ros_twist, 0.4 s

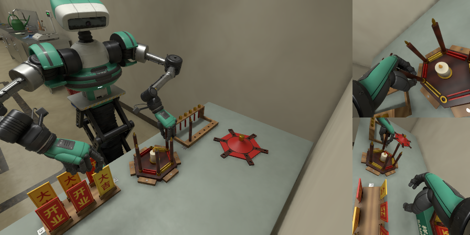R 541 -322 240, 0 1 -100, 56 83 1, 52, tips 15 13 124, 24 80 125, 6 81 125, -10 40 66, -22 39 59. L 506 60 113, 1 2 -100, -99 -11 -1, 7, tips 15 -34 124, 24 -56 126, 6 -55 126, -10 -43 56, -22 -42 51. Base. Camera 1018 -415 689, -57 61 -55, 73 68 -1

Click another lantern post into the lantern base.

right_twist: {linear: {x: 0.000, y: 0.000, z: 0.000}, angular: {x: 0.00, y: 0.00, z: 0.00}}
right_gripper: {position: 0.052}
right_thumb: {thumb_x: 0.000, thumb_y: 0.000, thumb_z: 0.000}
right_index: {index_x: 0.000, index_y: 0.000, index_z: 0.000}
right_middle: {middle_x: 0.000, middle_y: 0.000, middle_z: 0.000}
right_ring: {ring_x: 0.000, ring_y: 0.000, ring_z: 0.000}
right_little: {little_x: 0.000, little_y: 0.000, little_z: 0.000}
left_twist: {linear: {x: 0.000, y: -0.001, z: -0.012}, angular: {x: 0.00, y: 0.00, z: 0.00}}
left_gripper: {position: 0.000}
left_thumb: {thumb_x: 0.000, thumb_y: 0.000, thumb_z: 0.000}
left_index: {index_x: 0.000, index_y: 0.000, index_z: 0.000}
left_middle: {middle_x: 0.000, middle_y: 0.000, middle_z: 0.000}
left_ring: {ring_x: 0.000, ring_y: 0.000, ring_z: 0.000}
left_little: {little_x: 0.000, little_y: 0.000, little_z: 0.000}
cmd_vel: {linear: {x: 0.000, y: 0.000}, angular: {z: 0.000}}
